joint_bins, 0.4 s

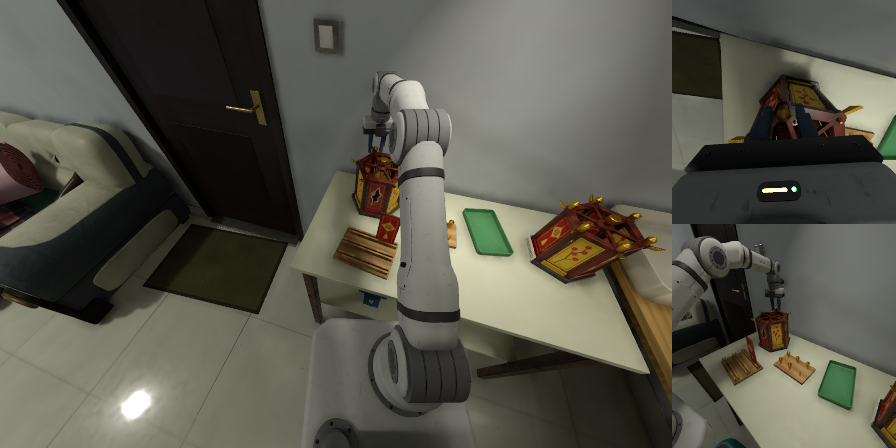R joints -3 51 51 0 77 0, 765 40 205, 1 0 -100, 6 -100 0, 32. Torso joints 462. Base. Camera -1 154 706, 62 3 -79, 5 -100 0

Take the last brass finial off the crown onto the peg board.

128 128 128 128 128 128 0 128 128 128 128
